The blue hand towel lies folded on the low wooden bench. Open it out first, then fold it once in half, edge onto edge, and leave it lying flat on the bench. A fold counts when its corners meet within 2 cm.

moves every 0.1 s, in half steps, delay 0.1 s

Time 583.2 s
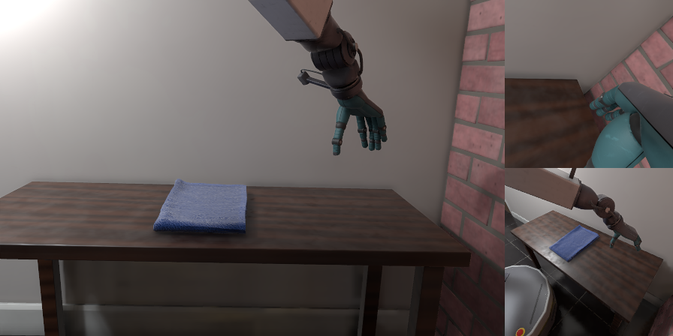C513 R557542478500600499575500566093t515490622i521603619m504605623r487605619l472601598e525480440

hold
R487498500500492500500t500504500i500497501m500496500r500496500l500498501
R463494500500480497500t500505500i500496501m500495500r500495500l500497502
R436488501498466496500i500496501m500495500r500495500
R419484503497454495500t500504500m500495500r500496500
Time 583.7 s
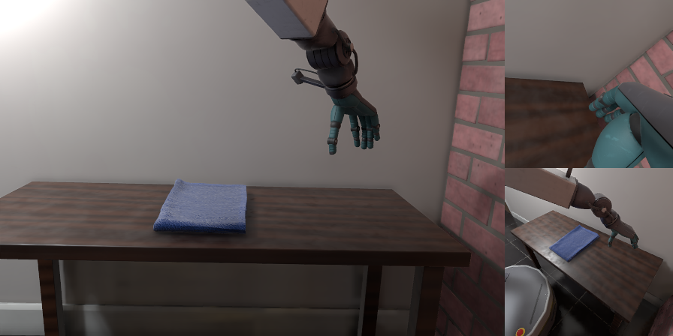C513 R552542478502600499569500573091t515494622i521600620m504601623r488601620l472599600e523479439

R409484502497448495500t500504500m500495500r500496500l500497501
R405484501498446493500t500504500m500496500r500496500l500497502
R402482501500446494500i500499501r500498500l500498501
R402482501498446496500i500496501l501500500
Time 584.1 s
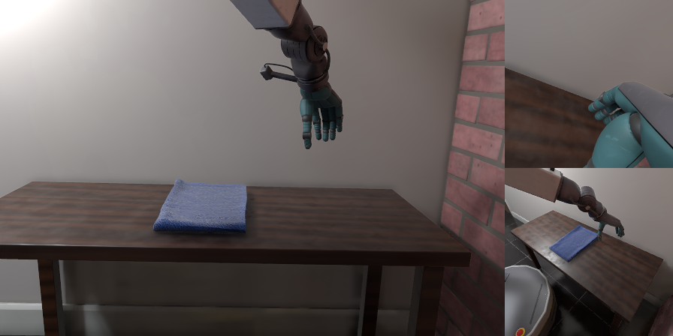C513 R533538478508600498538499593083t515499622i521599620m504596623r488596620l472596601e512476435

R401486500498444496500i500496501l500499501
R402488496500444494500
R401492490501444496500
R402494486501444496500
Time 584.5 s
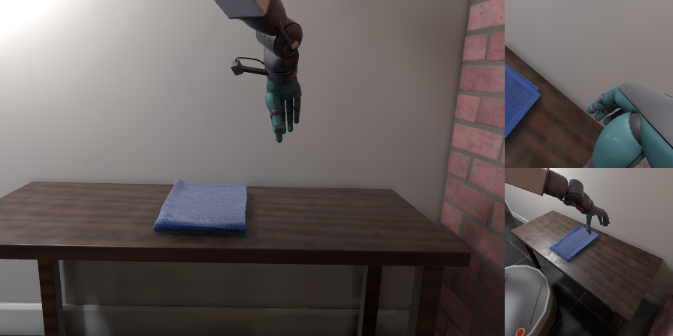C513 R513535478513599501499499600080t515500622i521595621m504595623r488596620l472595602e501473432

R401496484502444494500
R401496484504444495500
R405496485504446495500
R409496486503450497500
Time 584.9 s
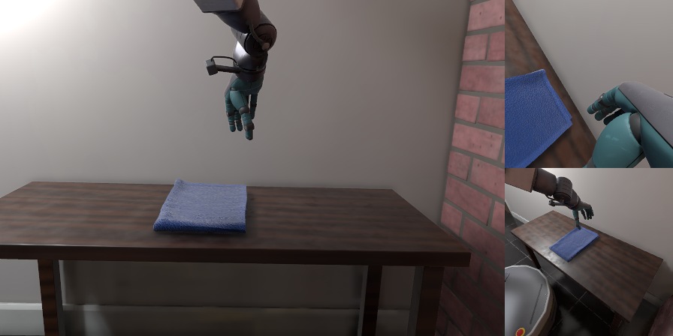C513 R492534475515598508461498592080t515500622i521595621m504595623r488596620l472595602e490471428

R422498487501456496500
R437498488501464498500
R461498493500476500500
R484500497
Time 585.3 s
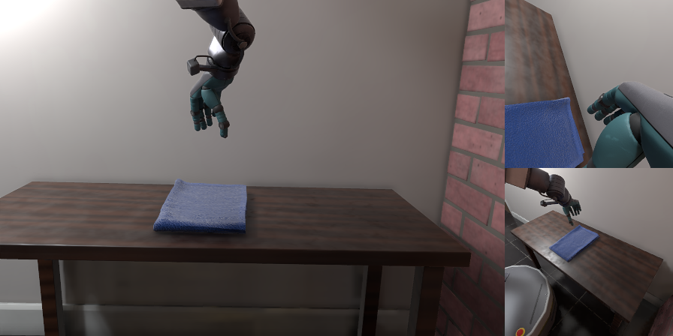C513 R477533472515598514436499577080t515500622i521595621m504595623r488596620l472595602e482470427

hold
hold
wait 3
R504498501
hold
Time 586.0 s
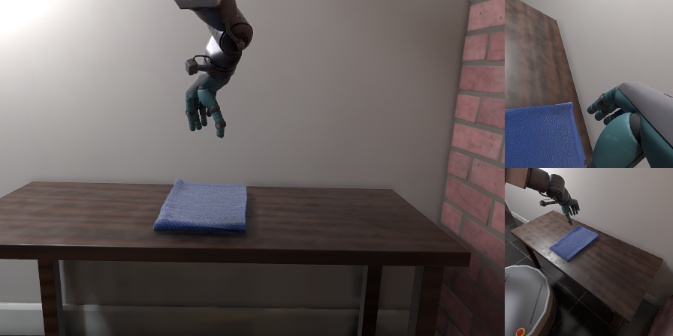C513 R476533472515598514434499575080t515500622i521595621m504595623r488596620l472595602e481470428

R503500500
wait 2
R503500500
R503508500e498510499
R503520500e500522500
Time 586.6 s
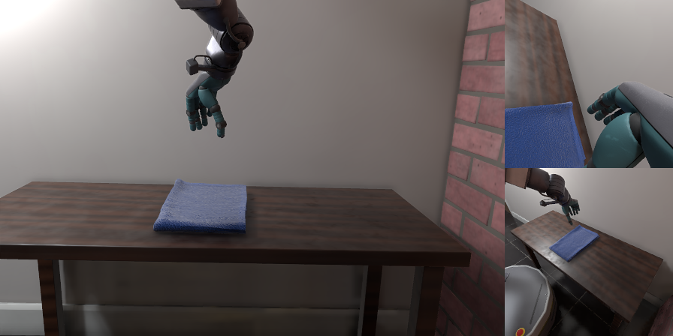C513 R476534472515598514434499575080t515500622i521595621m504595623r488596620l472595602e482470428

R503534500e498536499
R503546500e500546500
R501556498e500554500
R501556498e500554500
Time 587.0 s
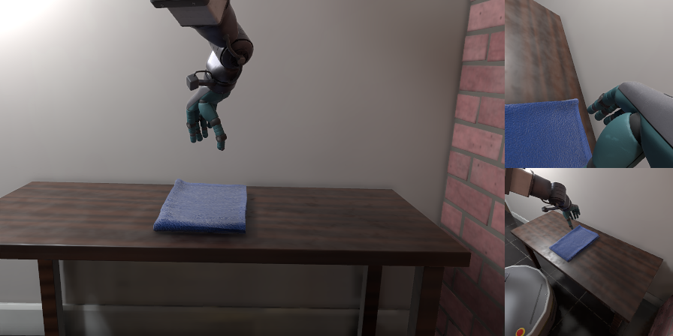C513 R476542472515598514434499575080t515500622i521595621m504595623r488596620l472595602e482477428

R502546501e499546502
R502538501e500540500
R501538498e500540500
R501542498e500544497
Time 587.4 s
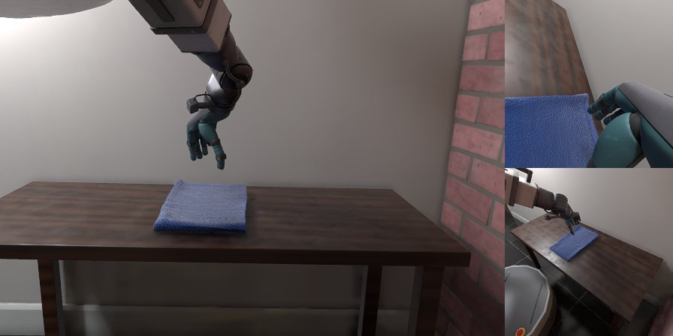C513 R476552472515598514434499575080t515500622i521595621m504595623r488596620l472595602e482487428

R503548500e500548500
R503544500e500544500
R503536500e500538500
R500536500e498538499
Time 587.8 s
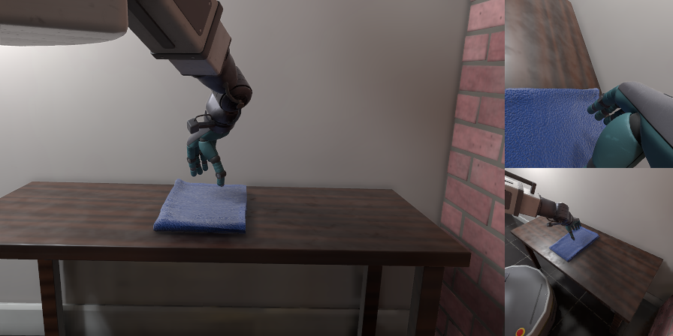C513 R476561472515598514434499575080t515500622i521595621m504595623r488596620l472595602e482497428

R500536500e498538499
R503526500e500528500
R503512500
hold
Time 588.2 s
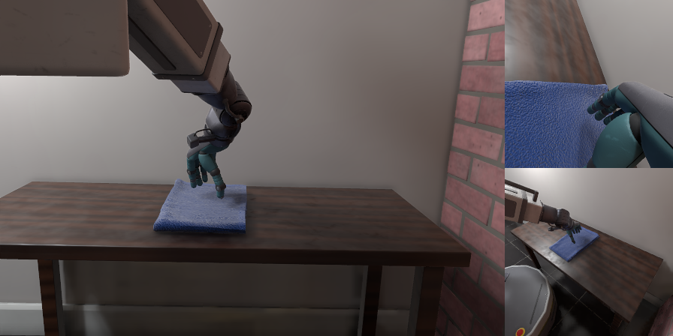C513 R476567472515598514434499575080t515500622i521595621m504595623r488596620l472595602e482504428

hold
hold
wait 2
R500504500
R500508500503498500500
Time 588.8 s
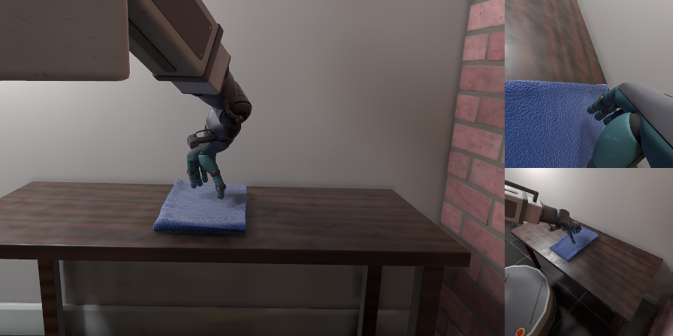C513 R476567472515598514434499575080t515500622i521595621m504595623r488596620l472595602e482504428

R500510500
R501510498500500500500
R501510498
R500510500
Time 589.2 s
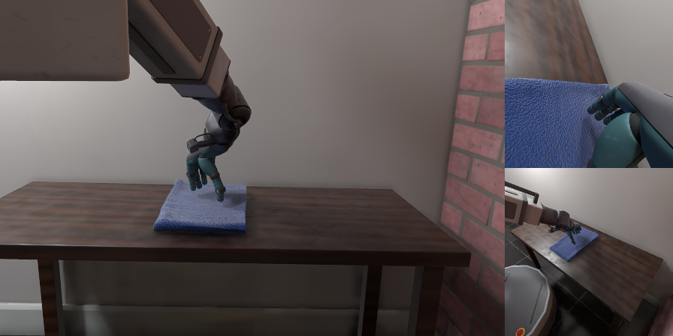C513 R476569472515598515434499575080t515500622i521595621m504595623r488596620l472595602e482506428

R500510500
R501510498
R503508500
R502508501
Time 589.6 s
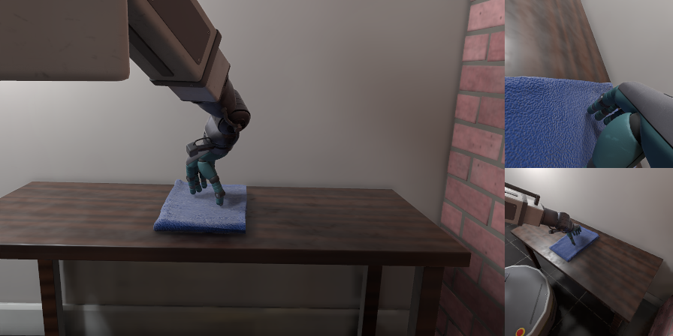C513 R476571472515598515434499575080t515500622i521595621m504595623r488596620l472595602e482507428

R502510501
R503510500
R503510500
R501510498
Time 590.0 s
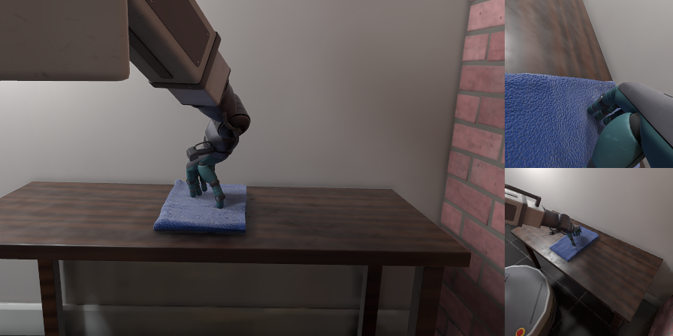C513 R476573472515598515434499575080t515500622i521595621m504595623r488596620l472595602e482509428

R500510500
R502510501
R503512500
R503500500
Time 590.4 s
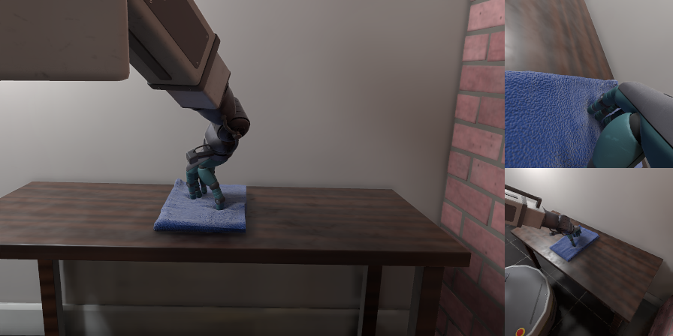C513 R476574472515598515434499575080t515499622i521595621m504595623r488596620l472595602e482510428

Rt501501500
hold
Ri500499500
hold
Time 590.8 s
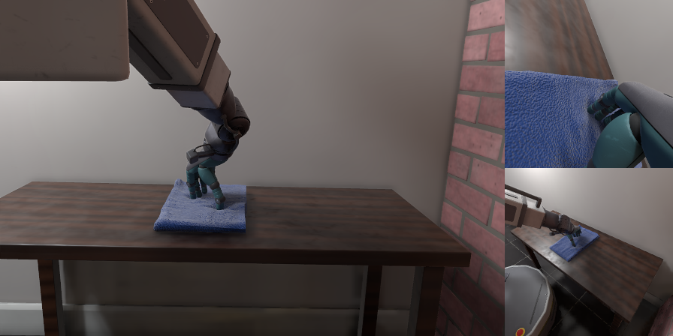C513 R476574472515598515434499575080t515500622i521595621m504595623r488596620l472595602e482510428

hold
R516506500i500498500
R531508500502502501500i500496500
R551506501502504501500i500495501
R561506502500506500500i500494501
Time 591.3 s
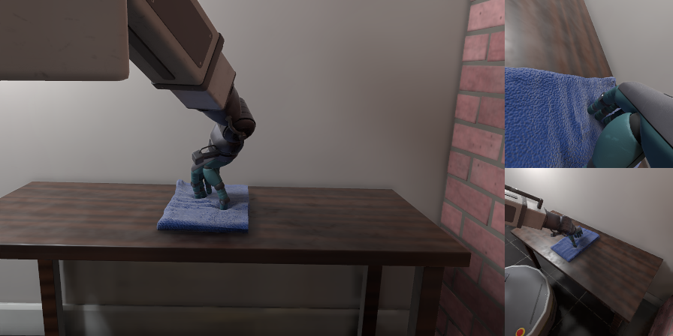C513 R480574472515598515434499576077t516502622i521594621m504595623r488596620l472595602e484511428

R568506503500506500500i500492501
R568506503500506500500t499498500i500492501
R570506501500506500500t499497500i500492501
R570506501500508500500i499492501
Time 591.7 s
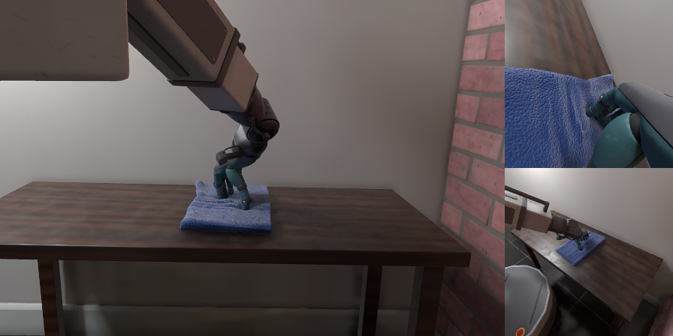C513 R493574473516598514438499578074t516502622i521588622m504595623r488596620l472595602e494511429

R570506501500508500500t499497501
R570506501500510500500
R569506498500514500500
R569506495500516500500
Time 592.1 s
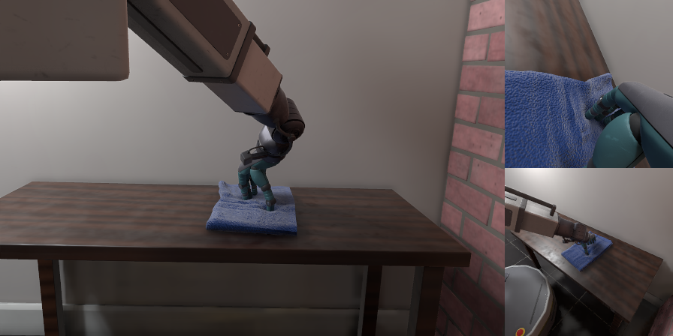C513 R506574473516598513443499582074t515500622i520584623m504594623r488596620l472595602e504511429

R569506495500520500500i500496500m499502500
R570506494501522498500
R569506493501524498500i501497500
R567506491500524500500m500502500
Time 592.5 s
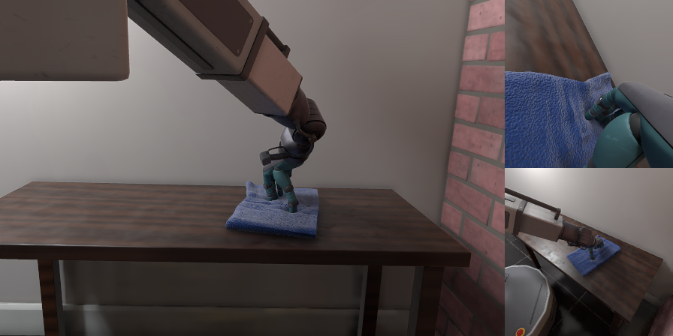C513 R520574472518598510455499589074t515500623i520583623m504594623r488596620l472595602e512512428

R567506491502524501500t500499499
R565506492501526498500
R560506491501530498500
R554506488500532500500t500499500i499498500
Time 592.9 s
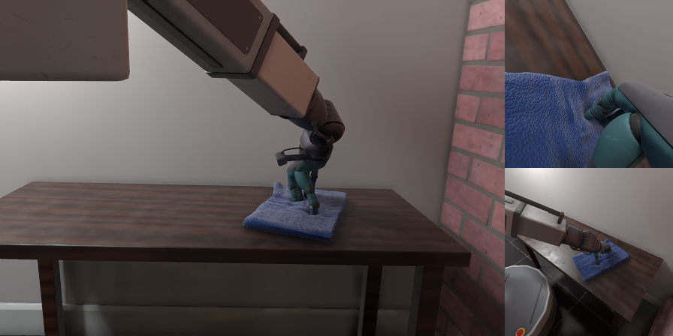C513 R532574470520598507472499596074t515500622i521583623m504595623r488596620l472595602e519512426

R548506486500534500500
R544504485500538500500t501500500
R541506485500540500500
R541506485501540498500
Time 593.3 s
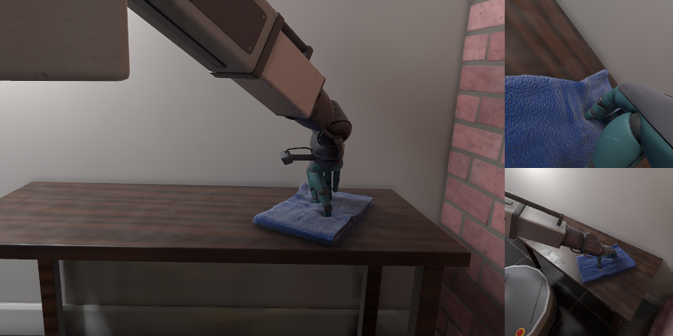C513 R541574467520598502497499600074t515500621i521583623m504596623r488596620l472595602e521512424

R540506484501540498500t500499501m500501500
R538506483500540500500
R534506481500540500500
R528506479500540500500
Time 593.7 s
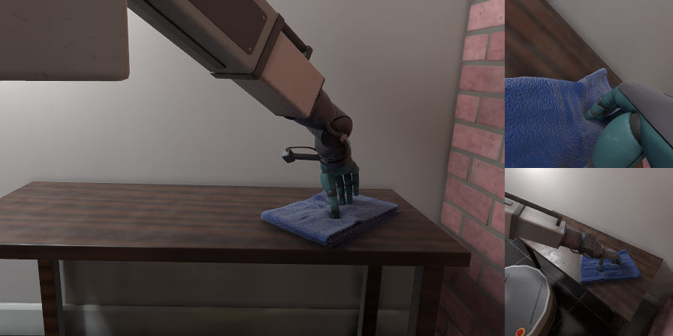C513 R549574464520598496525499597074t515500622i521583623m504596623r488596620l471595602e521512423

R521506478500538500500
R517506477498538499500
R512506476498540499500m500500499
R511506475501540498500
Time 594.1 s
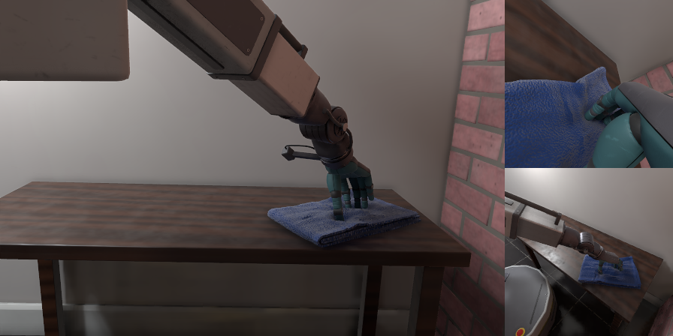C513 R553574459518598491551499586073t514501622i521583623m504596623r488596620l471595602e519512423

R509508471501540498500t502498500i500499501m500499500
R507508467500540500500
R505506463498538499500t502497500i500501500
R504506461498532499500i500501499
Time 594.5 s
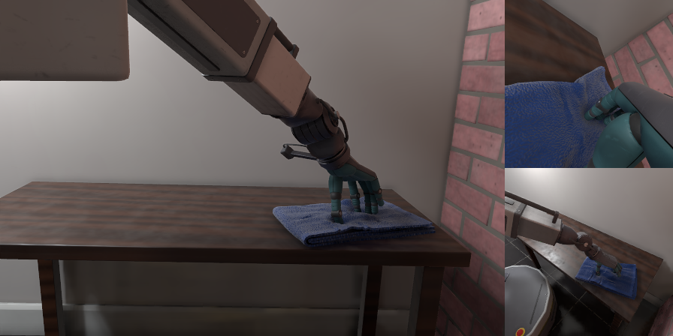C513 R554574454515598487572498569073t514502622i521583623m504595622r488596620l471595602e515512423

R503508471498520499500t502496499i500503499
R503508487i500504499
Ri500505499
R501506498500502500500i500505499m499499501
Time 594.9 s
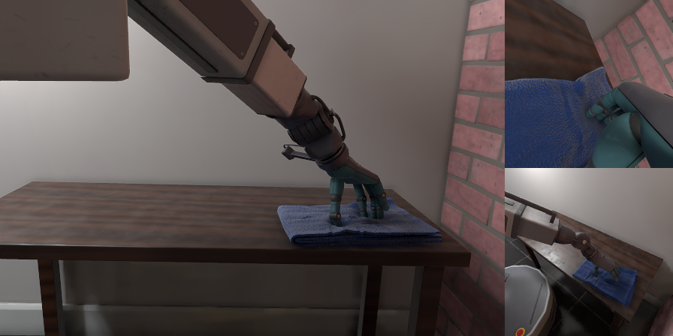C513 R554574449514598485580498560075t515500621i521587623m504595623r488596620l471595602e513512422

Rt502497500
hold
Ri500501499m500499500
Ri500501500
Ri500499501
R501506496t502496501i500498501
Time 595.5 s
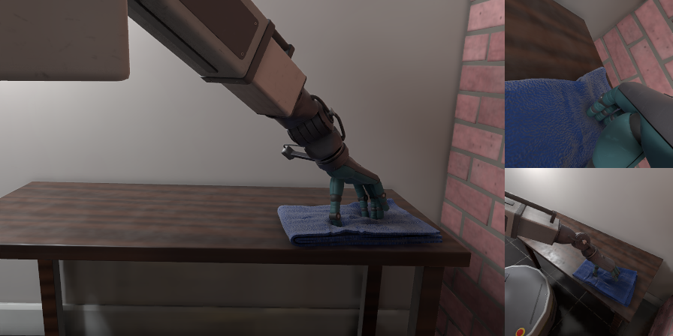C513 R554574449514598484580498560077t515500621i521589622m504595623r488596620l471595602e513512422

R499508492500506500500i500498500
R494508485499512502500
R491508479499514502500t502497500
R490508478500514500500
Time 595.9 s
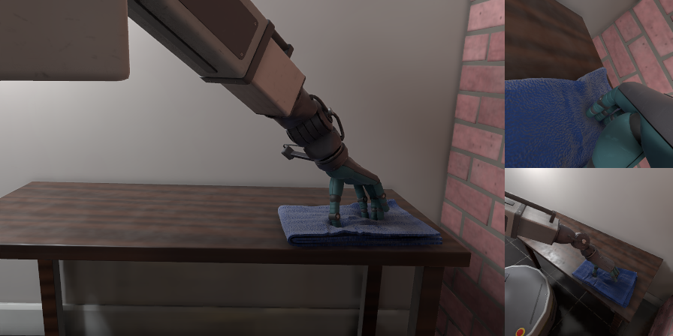C513 R554574448513598484582498557077t515500622i521588622m504595623r488596620l471595602e513511422

R493508486500510500500
Ri500497500
Rm500499499
Ri500496500
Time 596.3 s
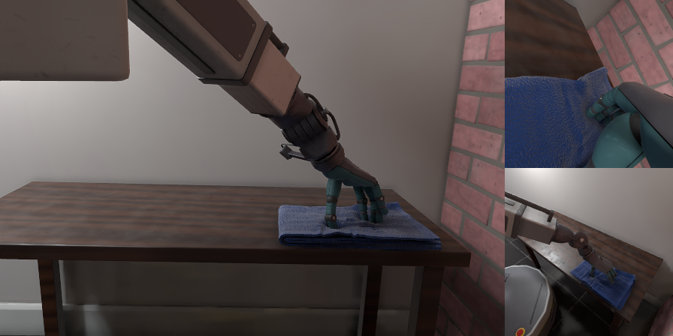C513 R552574446512598483586499551076t515500622i521588622m504595623r488596620l471595602e511511421

R501500498501502498500t501500500i500488502m500498500r500499500l501498501
R504478498503508500500t501505500i500488501m500495501r500495500l501495502
R516458500504514501500t501508499i500491500m500492500r500492500l501493503
R539452507506520500500t500511500i500495499m500490500r500490500l500491503
R564462514507522501500t500511500i500497500m500490500r500489500l500491503
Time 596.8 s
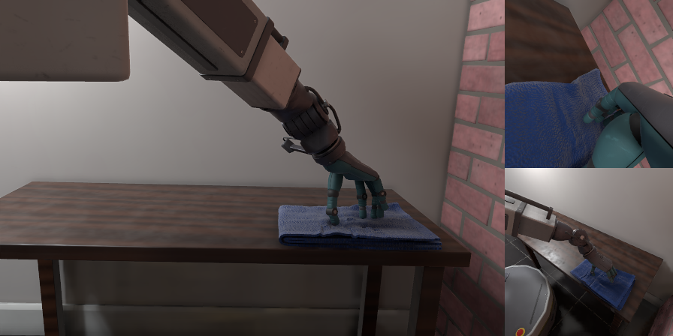C513 R553570446511598484588498547064t515504622i521576623m504590623r488591620l472590604e511507422

R585478520507524501500t500509500m500489500r500489500l500490502
R600492521507524501500t500507500m500490500r500490500l500495501
R600508521507524498500t500507500m500495500r500495500l500497501
R591516519507522498500t500498500i500498500m500499500r500496500l500497501
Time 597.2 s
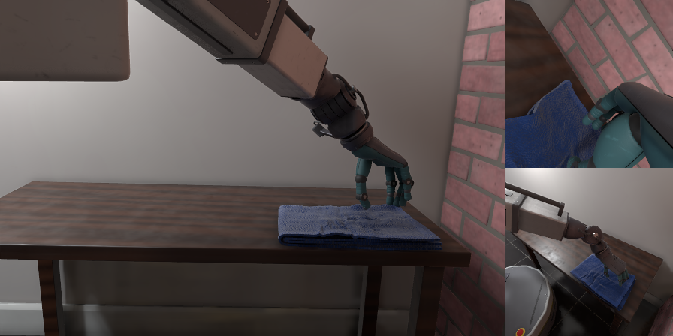C513 R569565449507599487595497531044t515516622i521574623m504576623r488577620l472578607e525504428

R574516518505518497500t501514497i500490498m500495499
R555512512504514498500t500498500i500500499m500498500
R529506506t499500500i500503500
Rt499498501i500506501m500502501r500501500
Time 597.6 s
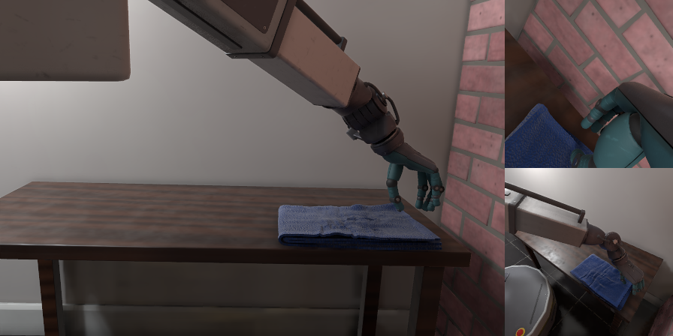C513 R585568453507599490598495518031t516524621i521568622m504572622r488573620l472576608e539508434

R500500500i500502500m500501500r500500499
hold
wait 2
R500502500r500500501
Ri500500501
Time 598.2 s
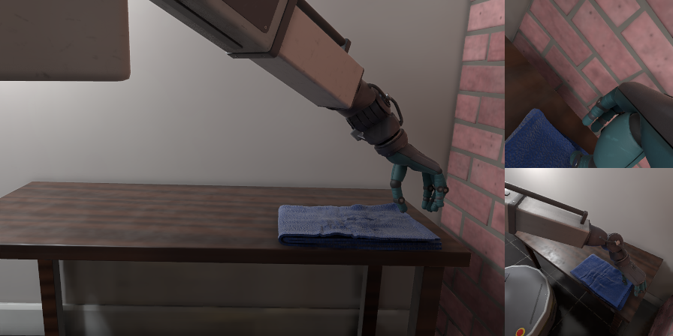C513 R586568453507599491598495517036t515522622i521573622m504573623r488573619l472575608e540508434

hold
R500500500
hold
hold
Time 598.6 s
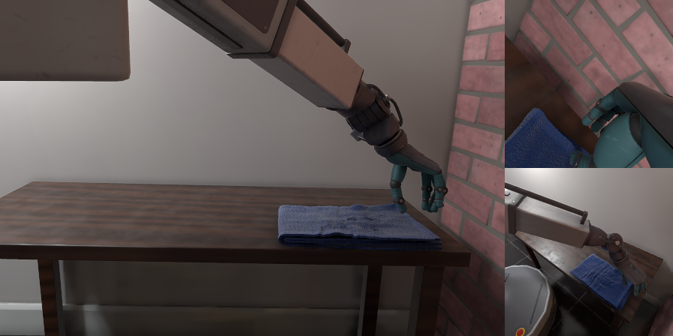C513 R586568453507599491598495517036t515522622i521573623m504573623r488573620l472575608e540508434

R500510500500502500500
R502524501500504500500
R502530501500504500500
R502526501500504500500
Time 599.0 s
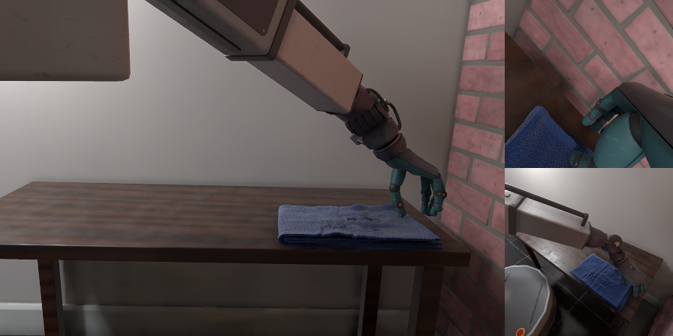C513 R586571453507599490599494515036t515522622i521573623m504573623r488573620l472575608e539510435

R500516500
hold
hold
Rt501502500i500498499m500497500r500497500
Rt503516500i501493500m500493501r499492501
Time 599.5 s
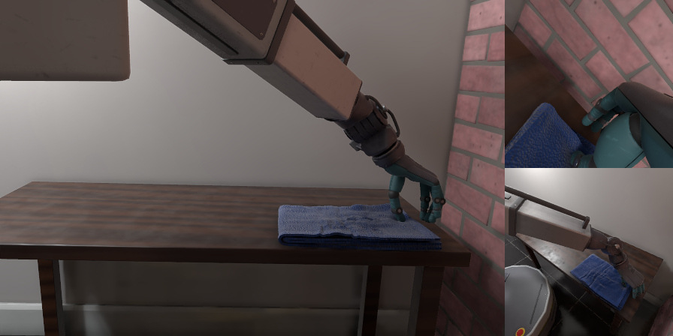C513 R586574453507599490599494514036t514522622i521573623m504573623r488573620l472575608e540513436

Rt504524497i501489499m500491500r499492501
Rt504523496i500489499m500490499r500491500
Ri499485496m500488497r501491499
Ri499486496m500489497
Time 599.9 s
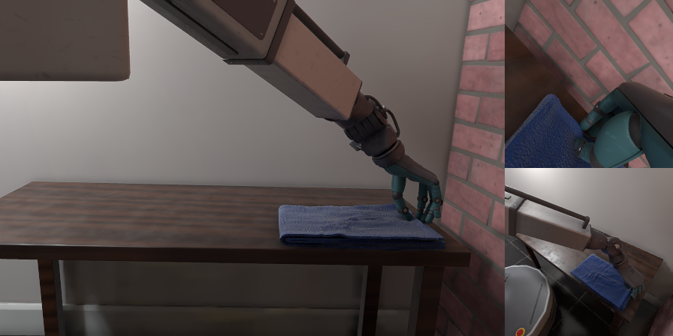C513 R586574453507599490599494514006t518542620i522563623m504564623r487564621l472575608e540513436

R502502501m501489496r500497499
Rm501492497
hold
hold
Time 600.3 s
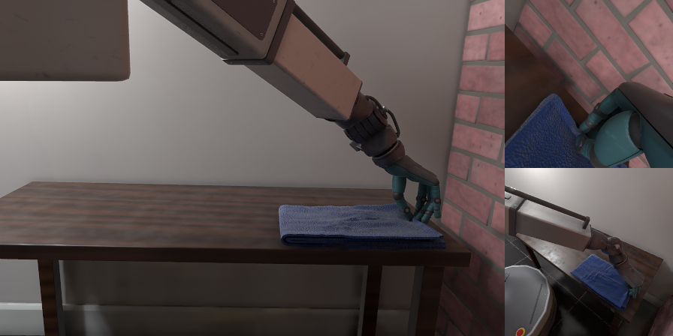C513 R586574454507599490599494514000t518542621i521558622m505553620r487558619l472575608e540513436

R498488499
R496472499
R490460499
R484454500
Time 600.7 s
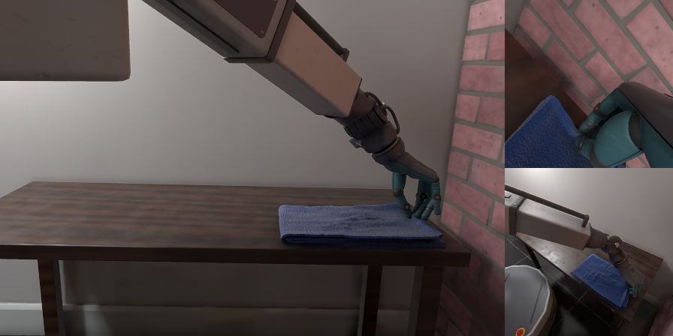C513 R585571454507599490599494514000t518542621i521557621m505552620r487558619l472575608e539511436

R480456499
R482462500
R487480500
hold
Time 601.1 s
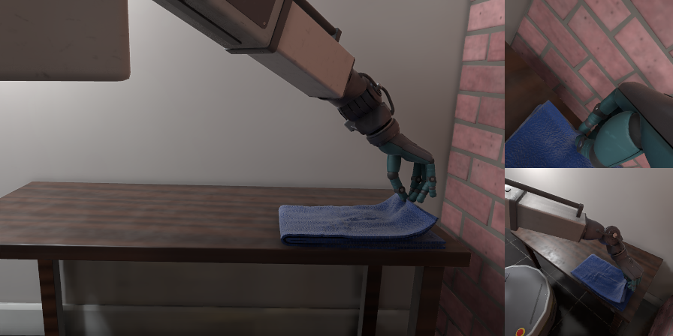C513 R582562453507599490599494514000t518542621i521557621m505552620r487558619l472575608e535503435

hold
hold
hold
R480482499500502503500
R459464499498504506500
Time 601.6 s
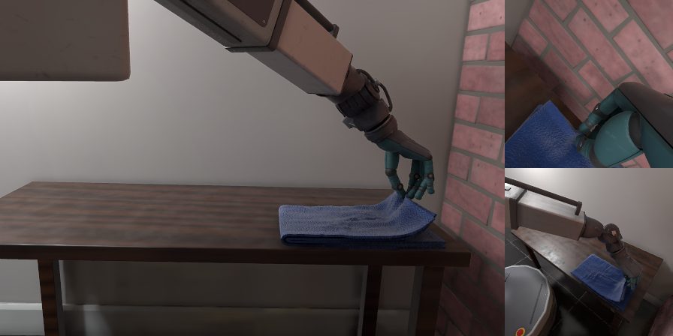C513 R581561453507599490599495514000t518542621i521557621m505552620r487558619l472575608e535502435

R440448499495506506500
R430444499494506508500
R419446500494506508500
R415452499494506508500
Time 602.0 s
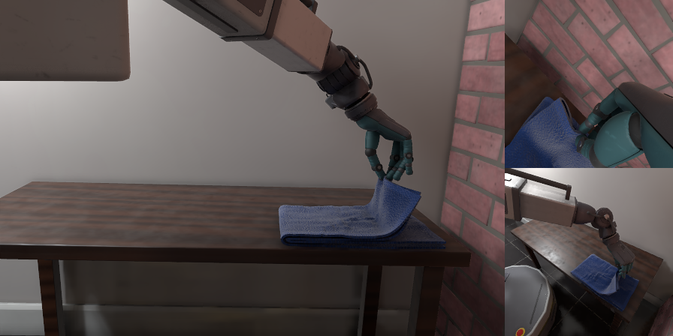C513 R567550453502599487600499510000t518542621i521557621m505552620r487558619l472575608e526493436

R412458499495506509500
R409462499495506509500
R408468501495504509500
R406472500495506509500
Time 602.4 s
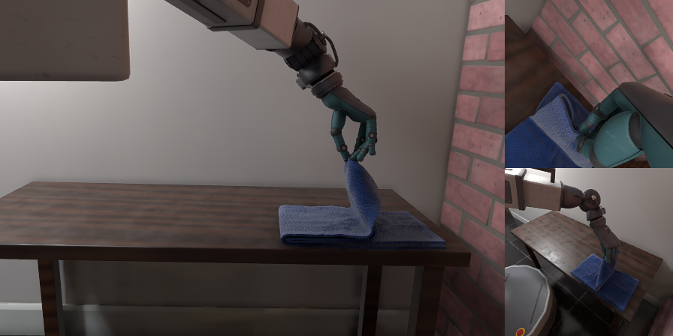C513 R548541453497599484600504506000t518541621i521557621m505552620r487558619l472575608e511483437

R405482498494506510500
R402490498494506510500
R403494500495506509500
R402496498495506509500
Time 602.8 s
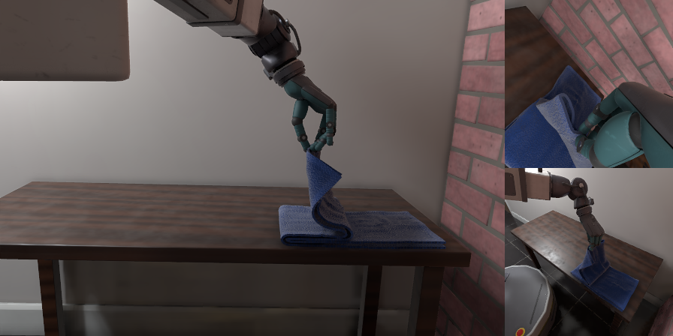C513 R528538453491598480600510501000t518541621i521557621m505552620r487558619l472575608e496478437

R402500498494506510500
R402504498494508510500
R403512500495508509500
R405518498495506509500
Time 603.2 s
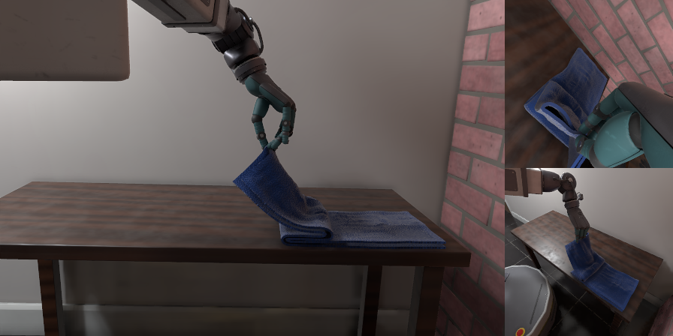C513 R507538452485596477599515496000t518541621i521557621m505551620r487558619l472575608e481477439

R405524498494506510500
R405528498494508510500
R406528500495508509500
R406530500497508510500
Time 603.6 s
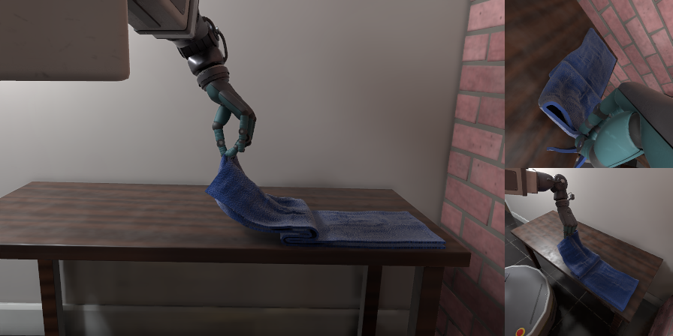C513 R487543452479594475598520490000t518541621i521557621m505551620r487558619l472575608e468480440

R409536499495506512500
R412542499495506512500
R415548499495508509500
R416552497495508509500
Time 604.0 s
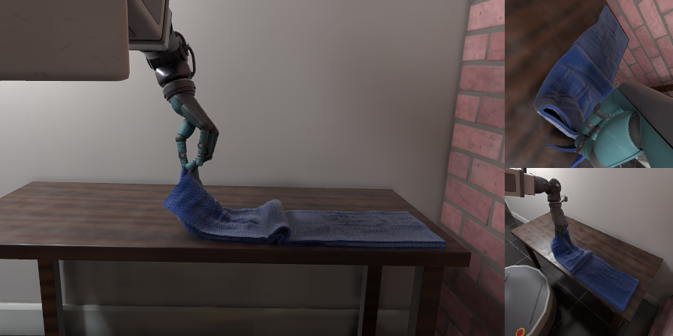C513 R468550451472592473596525485000t518541621i521556621m505551620r487558619l472575608e455485442

R418556499495508509500
R420558498497506510500
R429560498498506509500
R439560498498504506500
